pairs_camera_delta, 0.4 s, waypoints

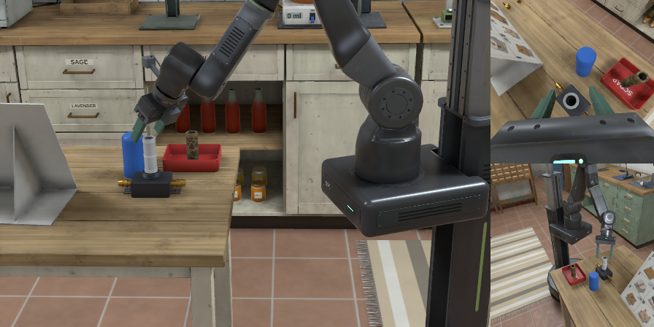R -224 -73 1874, -41 61 68, 67 -31 68, 62. Camera 798, -2 -92 -38

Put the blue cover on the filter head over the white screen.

position x=-10 y=-17 z=+15 rotation rx=-4.6 ry=-1.1 rz=-7.4 grip=+25
